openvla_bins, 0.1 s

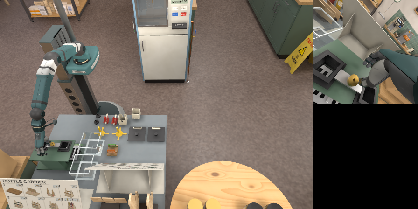R -679 274 1284, 3 64 77, -9 77 -64, 46, tips 11 19 124, 23 81 126, 6 80 125. Base. Camera 2067, -5 -64 -76

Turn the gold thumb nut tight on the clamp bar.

131 125 130 128 128 128 150 128 127 128 128 128 128 128 128 128 128 128 128
